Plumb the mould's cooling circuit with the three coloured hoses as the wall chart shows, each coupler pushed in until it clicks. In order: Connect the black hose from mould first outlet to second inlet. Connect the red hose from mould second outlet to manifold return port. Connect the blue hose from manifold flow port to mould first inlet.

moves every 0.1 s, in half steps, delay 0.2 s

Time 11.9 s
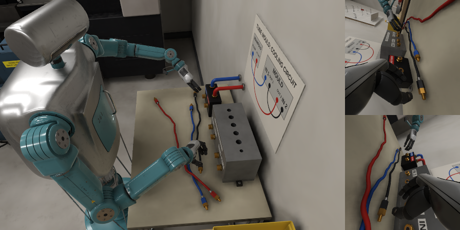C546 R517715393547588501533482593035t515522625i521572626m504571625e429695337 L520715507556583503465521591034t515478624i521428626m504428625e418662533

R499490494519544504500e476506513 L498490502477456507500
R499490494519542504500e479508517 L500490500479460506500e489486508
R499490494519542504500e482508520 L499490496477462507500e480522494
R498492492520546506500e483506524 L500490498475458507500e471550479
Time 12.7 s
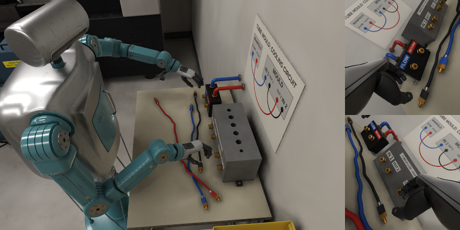C546 R516711389539592499584465542035t515522625i521572626m504571625e419698344 L518711507542591504417537541034t515478624i521428626m504428625e410664534

R499490494517540505500e507500515 L499492504481460508500
R499494496511528504500e511498504 L500494502487472505500
R502496498506516501500 L500496500492484502500
Re504498497
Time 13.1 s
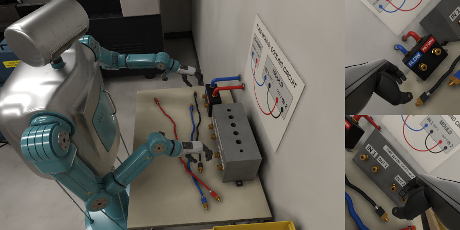C546 R516708388534594500594466505035t515522625i521572626m504571625e420699349 L518708508535594501406535502034t515478624i521428626m504428625e408679522

hold
hold
R500502500500500502500 L502502500500500502500
R500510502500500510500e519498494 L502508498502502510500
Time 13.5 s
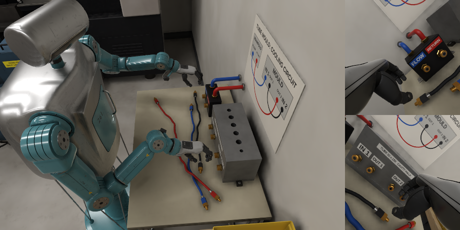C546 R516708388534594500594466500035t515522625i521572626m504571625e421698348 L518708508535594501406535497034t515478624i521428626m504428625e408680521

R504520507498502519500e539492490 L503520495502506520500
R507534513497504533500e561484491 L508534490503508532500
R507544515499504543500e575476498 L510546488505510542500
R505544513498504539500e565476499 L506544491504510540500
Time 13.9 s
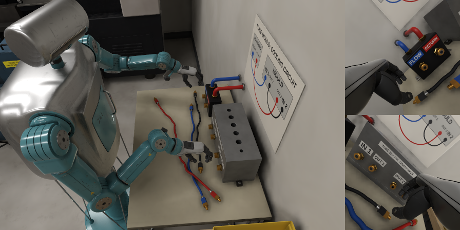C546 R516710388528596500596472500035t515522625i521572626m504571625e425698347 L518710507528596501404528499034t515478624i521428626m504428625e411678522

R504540509498502529500e548480496 L505538493502508530500
R501536506500502518500e532486489 L501534494502504518500
R500532502e521490481 L499532496502502508500
R500528500500500502500e510494481 L500528500500500502500
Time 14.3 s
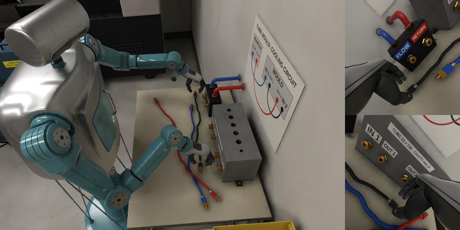C546 R516721391499600497600500497035t515522625i521572626m504571625e439692346 L518721505500600503400499507034t515478624i521428626m504428625e424676520

R500524500e505496487 L500526500
R500514500e501498494 L500516500
Re500500498
R498508500500500502500 L498508500500500502500
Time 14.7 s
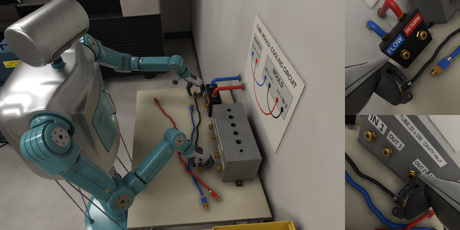C546 R516726391498600497600502497034t515522625i521571625m504571625e441691343 L519726505498600503400498507034t515478624i521429625m504428625e425677519

hold
Rt500503500i500498500m500497500 Lt500497500i500502500m500502500
Rt500506500i500495500m500495500 Lt500495500i500505500m500504500
Rm500495500 Lt500495500m500504500
Rt500505500i500495500m500495500 Lt500495500i500505500m500504500
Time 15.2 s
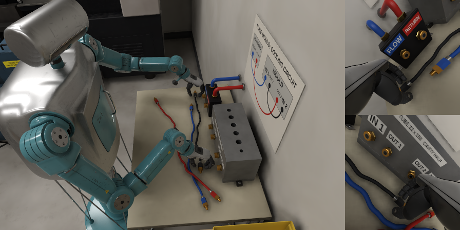C546 R516726391498600498600502496032t515524625i521571625m504570625e441691343 L519726505498600503400498507032t515476624i521429625m504429625e425677519

Rt500505500i500494500m500495500 Lt500496500i500506500m500504500
Rt500505500i500494500m500495500 Lt500496500i500506500m500504500
Rt500505500i500494500m500495500 Lt500496500i500507499m500504500
Rt500500499i500493500m500500499 Lt500496500i500507499m500504500
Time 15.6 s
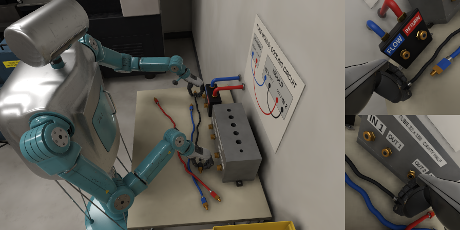C546 R516726391498600498600502496021t515529625i521567626m504564625e441691343 L519726505498600503400498507022t515471624i521433626m504434625e425677519

Rt500499499i500493499m500500499 Lt500500499i500502500m500499500
Rt500503499i500497499m500498499 Lt501491497i500506498m500502499
Rt501513497i500493497m500495499 Lt502481494i499512496m500505498
Rt502523493i500488496m500492498 Lt503474491i499517494m500508497
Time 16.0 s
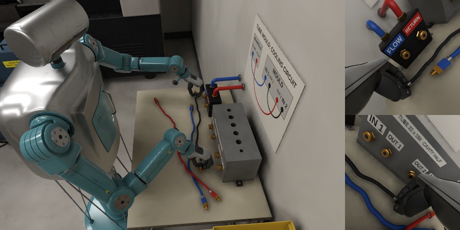C546 R516726391498600498600502496018t515530624i521562626m504563625e441691343 L519726505498600503400498507017t515469625i521437626m504437625e425677519

Rt503528489i499483493m500490496 Lt503476491
Li500517494m500508497
Rt502526490
Ri500484494 Li499516494
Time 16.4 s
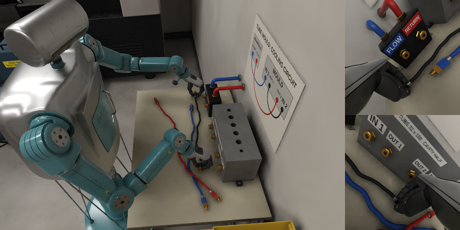C546 R516726391498600498600502497013t516533624i521561625m504561625e441691343 L518726505498600503400498507013t515466624i521438625m504438625e425677519

Ri500485495
R498504498 L498504500
R498496500500496498500e502498489 L496496501499502496500
R498484498500492492500e501496477 L494484499498506488500
